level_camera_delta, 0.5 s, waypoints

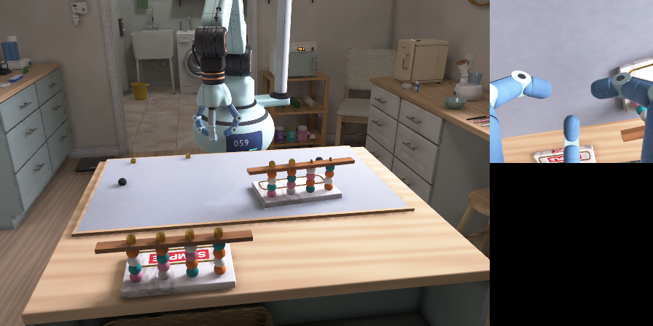R -83 372 1086, 1 100 -1, 82 -1 -57, 44, tips 0 -30 132, 26 15 133, -26 15 132. Base. Camera 516, 0 38 92, 100 1 0

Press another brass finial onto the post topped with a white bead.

R330501596501532501501t500500500i500500500m500500500 B500500500
